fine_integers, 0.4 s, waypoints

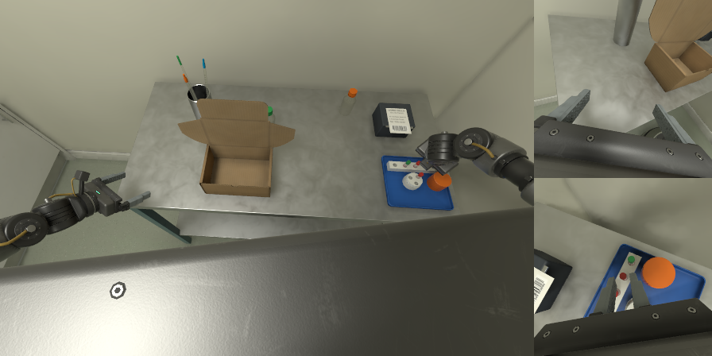R 451 -611 76, 24 -47 -85, -89 -45 0, 24. L 467 377 101, 59 -57 -58, -67 -74 5, 110. Base. Camera 110 -7 818, 42 -5 -91, -11 -99 0
45146,-61150,7618,23667,-14477,6667,2418,46679,37672,10074,23462,-8745,11877,11000,0,0,0

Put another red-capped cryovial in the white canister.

45677,-62132,5452,23672,-14443,6685,2418,46686,37657,10087,23464,-8745,11877,11000,0,0,0
